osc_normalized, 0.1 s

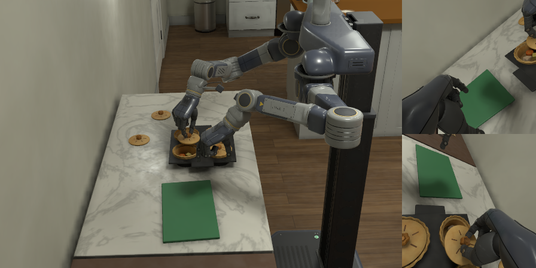R 493 42 103, -1 0 -100, 63 78 -1, 5, tips 15 33 124, 15 63 125, 7 44 66, -10 41 59, -22 40 54. L 403 298 152, 0 0 -100, -100 -1 0, 55, tips 15 1 125, 15 -94 125, 6 -43 74, -10 -40 66, -21 -39 59. Base. Camera 408 1669 1021, 2 -87 -49, -100 -1 -3

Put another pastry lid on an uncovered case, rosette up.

[0.019, 0.058, -0.030, -0.006, -0.002, -0.011, 1.00, 0.000, 0.000, 0.000, 0.000, 0.000, 0.000, 0.000, 0.000, 0.000, 0.000, 0.000, 0.000, 0.000, 0.000, 0.000, 0.000, 0.000, 0.000, 0.000, 0.000, 0.000, -0.15, 0.000, 0.000, 0.000, 0.000, 0.000, 0.000, 0.000, 0.000, 0.000, 0.000, 0.000, 0.000, 0.000, 0.000, 0.000, 0.000, 0.000, 0.000]
